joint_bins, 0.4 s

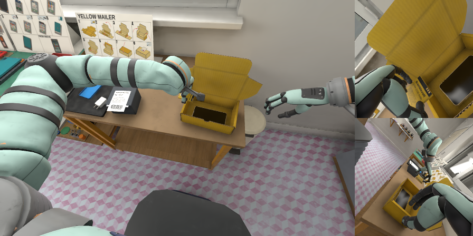R joints 57 79 -39 113 134 -65 -25, 479 -192 885, 3 17 -99, 17 97 17, 24, tips 12 21 104, 18 57 105, 3 58 105. L joints 87 54 -72 117 75 -95 111, 536 86 838, 0 0 -100, -100 9 0, 28, tips 12 -12 91, 13 -68 92, 5 -38 53. Torso joints 148. Base. Head 14 45. Camera 201 19 1242, 48 18 -86, 24 -97 -6

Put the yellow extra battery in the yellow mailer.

128 128 128 128 128 128 128 75 128 128 128 128 128 128 128 128 128 135 72 115 91 119 116 149 42 128 128 128 128 128 128 128 128 128 128 128 128 128 128 128
